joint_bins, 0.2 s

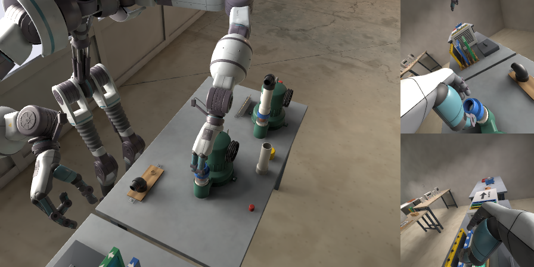R joints 21 66 3 128 22 -79 123, 663 -499 418, 74 21 -64, 26 -96 -1, 35, tips 21 20 153, 22 96 155, 9 55 93. L joints 110 32 -117 99 89 -28 -3, 672 -29 184, 0 1 -100, -36 93 1, 50, tips 21 -23 153, 33 -94 155, 9 -93 155. Torso joints 514. Base. Camera 1171 -657 1125, -45 55 -70, 77 64 1

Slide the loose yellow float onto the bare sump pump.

128 128 127 128 128 128 128 75 128 128 128 128 128 128 128 128 128 116 134 144 137 69 112 199 106 128 128 128 128 128 128 128 128 128 128 128 128 128
